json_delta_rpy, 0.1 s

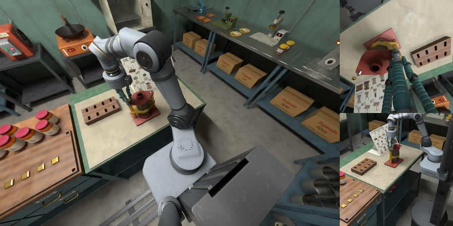R 506 96 224, 0 0 -100, -27 96 0, 29. Base. Camera -1 130 748, 46 -31 -83, -56 -83 0

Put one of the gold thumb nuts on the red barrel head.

{"arm": {"rotation": {"roll": -0.2, "pitch": 0.1, "yaw": -0.1}, "grip": 0.16}}
